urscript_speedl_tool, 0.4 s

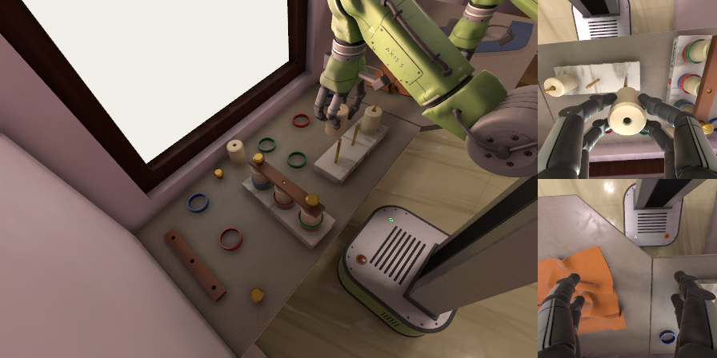R 466 465 667, 0 100 0, -69 0 -73, 126, tips 18 -74 147, 18 74 147, -18 74 147, -18 -74 147. L 123 414 468, -1 100 1, -75 0 -66, 27, tips 19 21 146, 18 -22 146, -18 -21 146, -18 21 145. Base. Camera 603, -7 81 58, 100 9 0

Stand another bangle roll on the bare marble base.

speedl(in_tool([0.001, 0.000, 0.000, 0.00, 0.00, 0.00]), a=5) # right
rq_move(0) # right
set_thumb([0.000, 0.000, 0.000]) # right
set_index([0.000, 0.000, 0.000]) # right
set_middle([0.000, 0.000, 0.000]) # right
set_ring([0.000, 0.000, 0.000]) # right
speedl(in_tool([0.036, -0.011, 0.004, 0.00, -0.01, -0.18]), a=5) # left
rq_move(230) # left
set_thumb([0.000, -0.006, -0.003]) # left
set_index([0.003, 0.005, -0.003]) # left
set_middle([0.003, 0.007, -0.004]) # left
set_ring([0.003, -0.006, -0.002]) # left
set_base([0.000, 0.000, 0.000])
